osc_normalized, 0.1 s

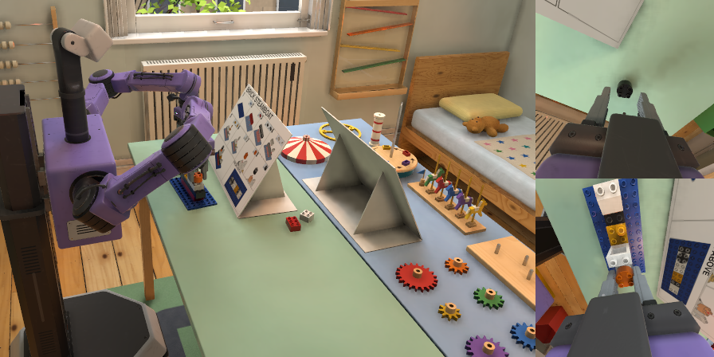R 377 -36 88, 0 0 -100, 100 7 0, 30. L 439 306 49, 0 0 -100, -95 -32 0, 50. Base. Camera 6 -1394 889, 35 79 -50, 93 -37 6

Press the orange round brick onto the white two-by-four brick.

[0.001, -0.001, -0.017, 0.000, 0.000, 0.000, 0.57, 0.000, 0.000, 0.000, 0.000, 0.000, 0.000, -0.07, 0.000, 0.000, 0.000]
